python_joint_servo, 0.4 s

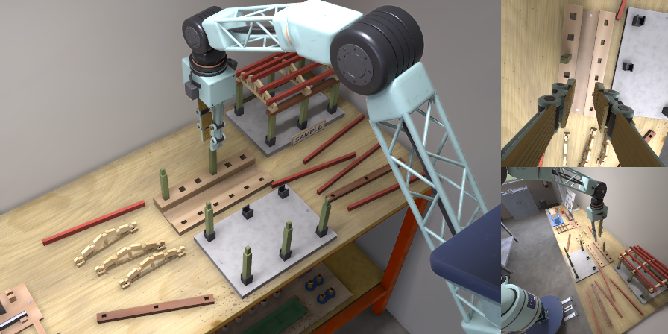R joints -8 38 81 1 62 -83, 883 120 226, -2 1 -100, -100 -1 2, 32. Torso joints 118. Base. Camera -61 730 1379, 52 -41 -75, -60 -80 3
arm.servo_j([-0.136, 0.660, 1.418, 0.009, 1.081, -1.444])
arm.gripper.move(0.032)
torso.move(0.118)
base.move(0.000, 0.000, 0.000)

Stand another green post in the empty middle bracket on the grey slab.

arm.servo_j([-0.095, 0.738, 1.342, -0.001, 1.064, -1.480])
